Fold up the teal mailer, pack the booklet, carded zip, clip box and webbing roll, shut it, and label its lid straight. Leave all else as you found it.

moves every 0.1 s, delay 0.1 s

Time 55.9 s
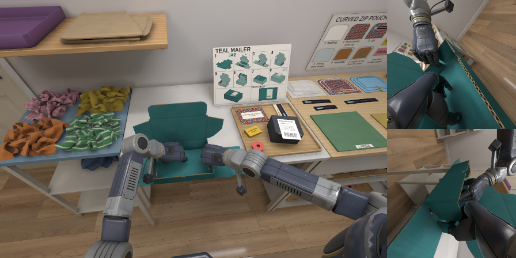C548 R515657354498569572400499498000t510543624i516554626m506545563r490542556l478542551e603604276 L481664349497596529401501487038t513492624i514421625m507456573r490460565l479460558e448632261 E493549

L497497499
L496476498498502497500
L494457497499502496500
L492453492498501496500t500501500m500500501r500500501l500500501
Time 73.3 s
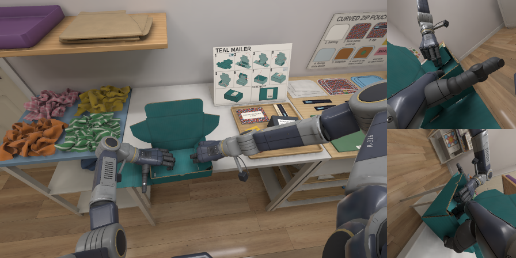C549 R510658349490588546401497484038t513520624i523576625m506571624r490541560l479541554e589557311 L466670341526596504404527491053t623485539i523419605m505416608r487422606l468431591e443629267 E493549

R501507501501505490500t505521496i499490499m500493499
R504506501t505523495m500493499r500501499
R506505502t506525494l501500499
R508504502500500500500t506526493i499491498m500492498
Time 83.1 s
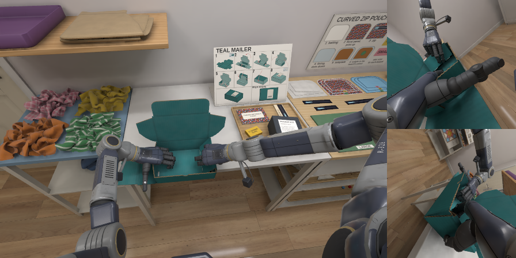C548 R515659346492588547401497489041t513522624i523580625m506575624r490544555l478542550e596561307 L466670343523597507403524491053t623485539i523419605m505415607r487422606l468431591e444628268 E493549

hold
R507509501500501498500
hold
R507508501
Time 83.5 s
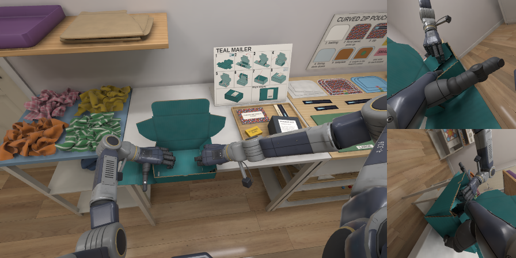C549 R515660346493588547401498489042t513521624i523580625m506576625r490543555l478542551e596561307 L466670343523597507403524491053t623485539i523419605m505415607r487422606l468431591e444628268 E493549

hold
hold
hold
R504505501
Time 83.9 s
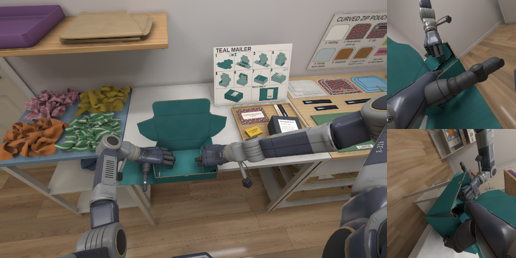C549 R515660346494588547401499490042t514520624i524579625m506575624r490544556l478542551e596560307 L466670343523597507403524491053t623485539i523419605m505415607r487422606l468431591e444628268 E493549

R504502501499499503500
R504498501499497507500
R503495500499496509500t501508499i500498500m500496500l500500499
R501493499499496509500
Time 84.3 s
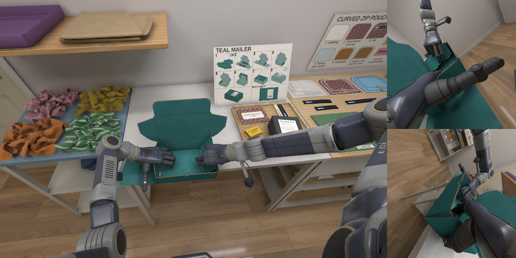C549 R516660346489588546401494487043t514519624i524579625m506575625r490543556l478542551e597561305 L466670343523597507403524491053t623485539i523419605m505415607r487422606l468431591e444628268 E493549

R500494499499497506500m500498500r500500499
hold
Rt499509499
hold
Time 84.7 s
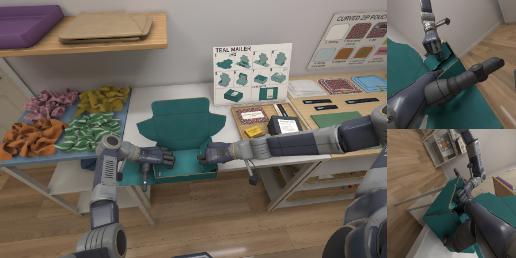C549 R515658346480587544402486483041t515519624i524578625m506573625r490543556l478542550e599562303 L466670343523597507403524491053t623485539i523419605m505416607r487422606l468431591e443629267 E493549

R499499499500500501500t499507499i500499500
R499499498500498504500t500502500m500499500
R498498497500496508500t500499500i500501500m500501500
R498497497499495509500t500498500i500502500m500502500 L502501498
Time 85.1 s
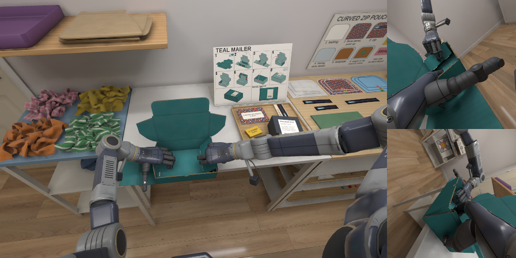C549 R515657346477587544403483482041t515519624i524578625m506573625r490543556l478542550e600563302 L466670343523597507403524491053t623485539i523419605m505416607r487422606l468431591e444629267 E493549

R498497497499495509500t500498500i500504500m500504500 L504501498
R499498498499495509500t499498500i500504500m500505500 L504501499
R499498498499495509500t499495500i500507500m500509500r500498504l501498502 L504501499
R498498497499495509500t499496499i500506500r500499503l501498505 L504501499
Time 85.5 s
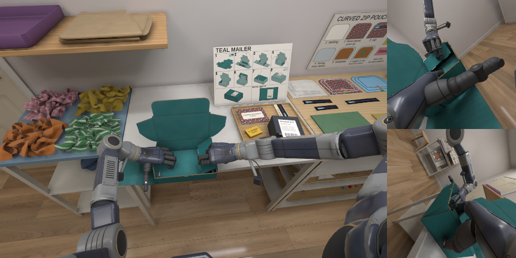C549 R514656345461583541408469475052t516512625i524583625m506577625r490543556l478542550e602567300 L467670343523597507403524491053t623485539i523419605m505416607r487422606l468431591e444629267 E493549

R498498497499496508500t499497499i500505500r500498507l500499504 L504501499
R499499498500498504500r500499504l500499506
Rt499502500r500500504
Rt500507501i500498500m500498500r500499504
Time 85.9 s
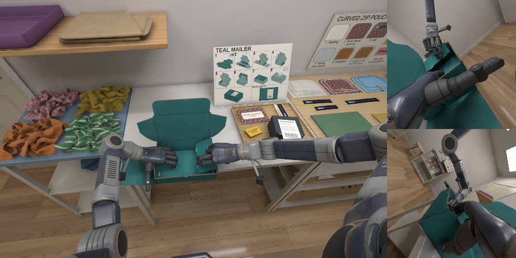C549 R514655344450578537414459471066t515506624i523590625m506584625r490541562l478540556e602571299 L468670343523597507403524491053t623485539i523419605m505416608r487422606l468431591e444629267 E493549

R499499500500500500500t500511500i500495500m500496499r500499501l501500500
Rr500500498l501501498
Rt500509500i500495500m500498500
Rt500508500i500496500m500498500r500501498l500501498
